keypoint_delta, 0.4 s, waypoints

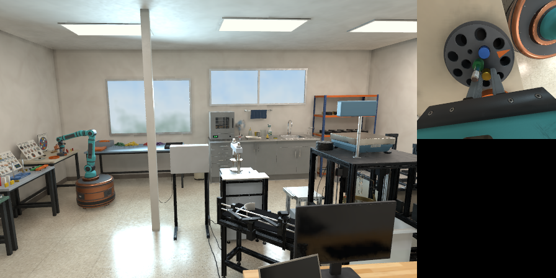R -2467 838 3991, -1 100 0, 100 1 -10, 19. Base. Camera 897, 0 16 99, 100 1 0

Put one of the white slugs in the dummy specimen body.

R500494500485501501515501498
